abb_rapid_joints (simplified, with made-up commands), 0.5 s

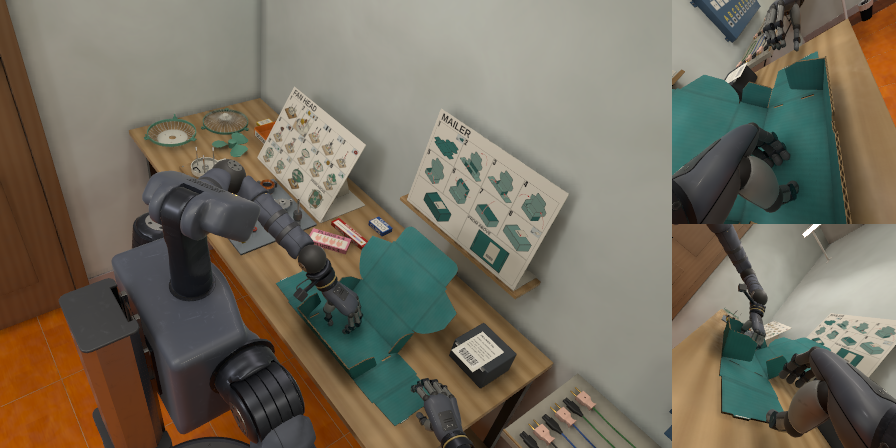R joints 3 47 -6 89 128 -68 -88, 464 -258 57, 23 66 -72, 24 68 70, 47, tips 16 16 125, 21 77 126, 4 78 125, -12 78 122, -28 80 109. L joints 79 40 -108 111 56 -37 27, 457 48 17, 0 1 -100, -51 86 1, 30, tips 14 -22 124, 20 -67 124, 4 -67 124, -13 -71 122, -28 -73 109. Torso joints 673. Base. Camera -190 -647 1211, 49 57 -66, 81 -58 9
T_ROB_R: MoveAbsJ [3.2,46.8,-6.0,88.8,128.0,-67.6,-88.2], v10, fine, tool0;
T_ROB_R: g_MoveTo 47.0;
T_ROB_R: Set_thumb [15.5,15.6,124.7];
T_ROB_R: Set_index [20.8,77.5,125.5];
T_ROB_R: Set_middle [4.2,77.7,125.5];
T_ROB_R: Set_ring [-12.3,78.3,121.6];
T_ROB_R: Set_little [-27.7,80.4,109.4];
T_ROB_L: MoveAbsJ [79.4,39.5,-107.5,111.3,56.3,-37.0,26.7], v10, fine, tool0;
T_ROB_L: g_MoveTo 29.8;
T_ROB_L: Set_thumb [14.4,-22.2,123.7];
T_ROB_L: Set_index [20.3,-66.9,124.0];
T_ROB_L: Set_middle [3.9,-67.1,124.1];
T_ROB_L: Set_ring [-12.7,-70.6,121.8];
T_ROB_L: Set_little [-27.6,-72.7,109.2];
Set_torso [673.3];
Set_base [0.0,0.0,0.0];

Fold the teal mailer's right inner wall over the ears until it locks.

T_ROB_R: MoveAbsJ [3.3,42.0,-6.4,82.7,131.3,-70.7,-95.6], v50, fine, tool0;
T_ROB_R: g_MoveTo 47.2;
T_ROB_R: Set_thumb [15.4,15.4,124.7];
T_ROB_R: Set_index [20.7,77.4,125.5];
T_ROB_R: Set_middle [4.3,78.0,125.7];
T_ROB_R: Set_ring [-12.7,78.7,122.1];
T_ROB_R: Set_little [-27.1,80.8,109.2];
T_ROB_L: MoveAbsJ [77.7,39.1,-108.4,109.7,55.0,-35.9,26.5], v30, fine, tool0;
T_ROB_L: g_MoveTo 14.5;
T_ROB_L: Set_thumb [15.5,-34.2,121.7];
T_ROB_L: Set_index [20.4,-64.2,124.1];
T_ROB_L: Set_middle [3.9,-67.2,124.1];
T_ROB_L: Set_ring [-12.6,-70.7,121.8];
T_ROB_L: Set_little [-27.6,-72.8,109.3];
